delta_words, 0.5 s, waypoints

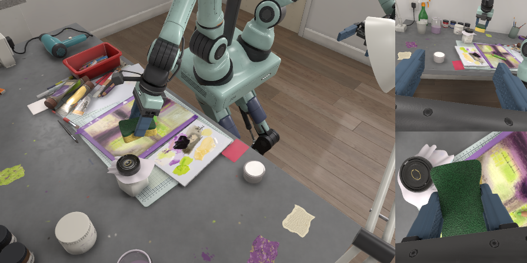R -175 610 609, -40 90 -16, -37 0 93, 51. L 480 503 852, -84 7 -54, -54 -1 84, 94. Camera 778, -1 72 69, 100 1 0

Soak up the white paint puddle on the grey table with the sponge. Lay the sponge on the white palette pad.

R right 120 down 51 away 34 ccw 11 close 1 L right 0
